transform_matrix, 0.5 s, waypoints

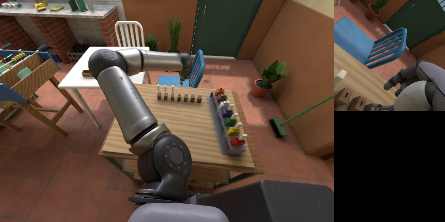R 14 -644 968, 0 -1 -100, -27 -96 1, 16, tips 13 19 104, 13 59 105, 6 37 62, -8 34 55. Base. Head -85 52. Camera 56 -78 1419, 5 -61 -79, -100 -9 0
matrix: 0.962 -0.274 -0.002 0.014 -0.274 -0.962 -0.006 -0.644 -0.001 0.006 -1.000 0.968; gripper: 0.016; thumb: 0.013 0.019 0.104; index: 0.013 0.059 0.105; middle: 0.006 0.037 0.062; ring: -0.008 0.034 0.055
base: 0.000 0.000 0.000
head: -1.484 0.907

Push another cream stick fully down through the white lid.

matrix: 1.000 -0.030 0.004 0.072 -0.030 -1.000 -0.001 -0.672 0.004 0.001 -1.000 0.933; index: 0.014 0.060 0.105
